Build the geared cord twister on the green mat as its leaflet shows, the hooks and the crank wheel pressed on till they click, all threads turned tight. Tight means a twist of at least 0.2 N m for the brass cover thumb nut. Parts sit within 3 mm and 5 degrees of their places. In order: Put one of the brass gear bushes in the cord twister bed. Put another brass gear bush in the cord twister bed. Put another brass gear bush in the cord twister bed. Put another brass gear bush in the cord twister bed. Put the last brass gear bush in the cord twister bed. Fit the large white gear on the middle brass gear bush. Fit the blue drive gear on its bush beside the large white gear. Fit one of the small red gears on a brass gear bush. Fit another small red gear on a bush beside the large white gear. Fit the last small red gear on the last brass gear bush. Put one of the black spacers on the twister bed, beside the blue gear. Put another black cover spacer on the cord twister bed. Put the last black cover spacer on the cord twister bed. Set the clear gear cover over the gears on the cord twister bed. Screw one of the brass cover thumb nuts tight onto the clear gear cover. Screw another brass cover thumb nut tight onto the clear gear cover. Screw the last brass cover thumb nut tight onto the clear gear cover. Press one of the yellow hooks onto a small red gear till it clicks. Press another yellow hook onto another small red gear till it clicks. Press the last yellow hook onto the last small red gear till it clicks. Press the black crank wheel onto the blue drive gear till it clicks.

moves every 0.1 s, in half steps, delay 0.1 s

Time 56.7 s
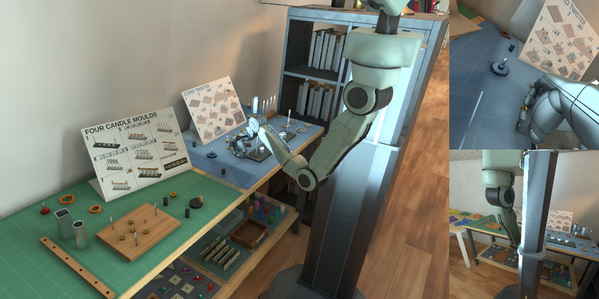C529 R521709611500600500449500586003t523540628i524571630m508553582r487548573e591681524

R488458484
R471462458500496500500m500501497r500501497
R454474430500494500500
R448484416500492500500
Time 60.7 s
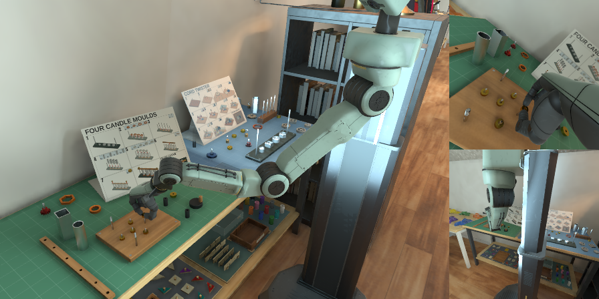C529 R433697478498600499420499560003t522540628i524571630m508554576r487552567e543658481

R502510501499500502500
R500510500499500502500
R500508500
R502506501
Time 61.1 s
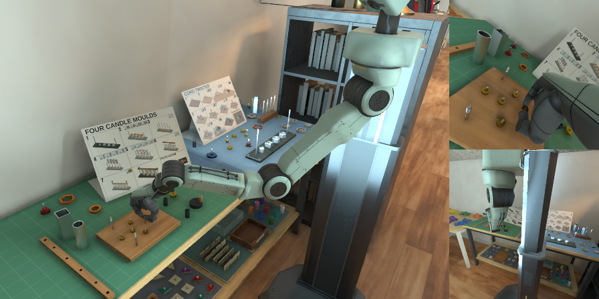C529 R433699478496600498420498560003t522540628i524571630m508554576r487552567e544659482

R502506501
R500508500
R500516500
R500522500
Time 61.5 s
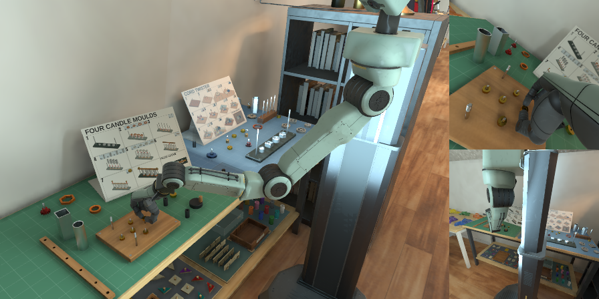C529 R433701478496600498420498560003t522540628i524571630m508554576r487552567e545660482

R500518500
R500510500
hold
hold
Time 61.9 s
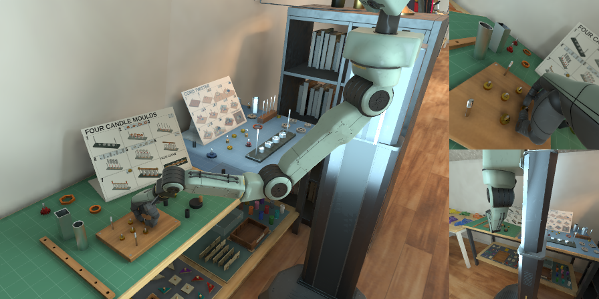C529 R433705478496600498420498560003t522540628i524571630m508554576r487552567e545660482

hold
R500500500t501503499i501497498
Rt500500499i500499500
Rt500499500i500501500
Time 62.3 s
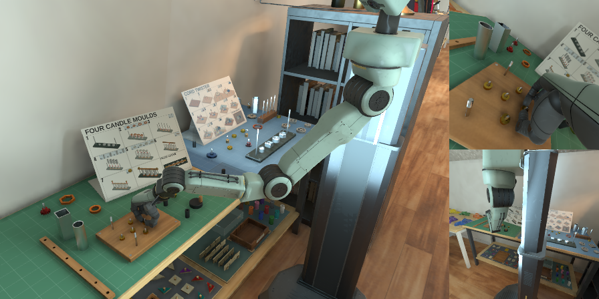C529 R433705478496600498420498560003t522540628i524571630m508554576r487552567e545660482

Rt500499500
Rt500499500i500501500
Rt500499500i500501500
Rt500495500i499506500m500500501r500500501
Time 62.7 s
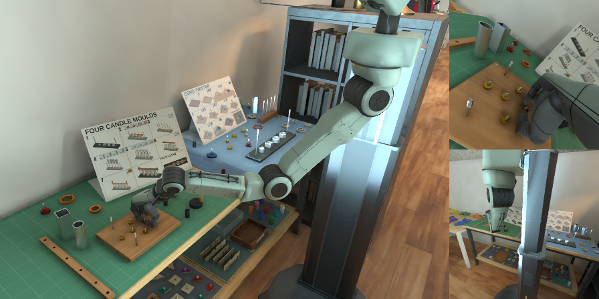C529 R433705478496600498420498560006t522538628i524572631m508554576r487552567e545660482

Rt500495500i499507500m500499506r500498505
Rt500497500i499505500m500500507r500499506
Rm500500507r500499506
R500488500m500500507r500499506
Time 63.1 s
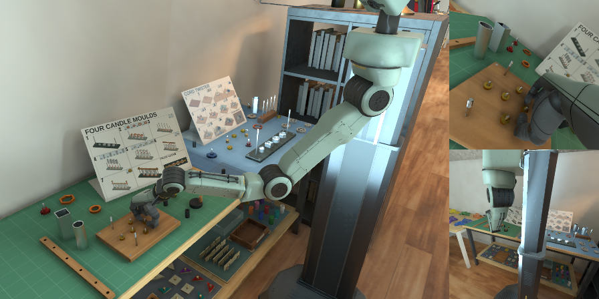C529 R433705478496600498420498560014t522533628i523579631m508553582r487551573e545660482

R500470500m499499506r500498505
R502444501r500498504
R502422499
R501410498
